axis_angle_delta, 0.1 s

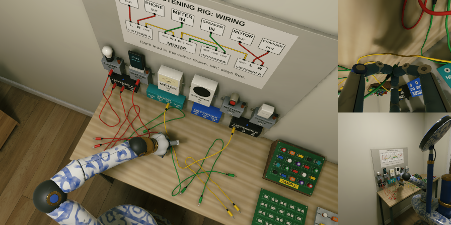R 526 17 79, 47 -36 -81, 86 -1 50, 6, tips 0 -14 132, 5 3 129, -11 6 133. Base. Camera 199 -93 1282, 35 13 -93, 38 -92 1

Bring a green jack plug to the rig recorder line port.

position: 2.4 -2.5 0.6; rotation: 0.43 -0.73 -0.53 16.1; gripper: 0.0; thumb: 0.0 1.0 -0.7; index: -0.1 0.0 0.1; middle: 1.2 -1.3 -1.4
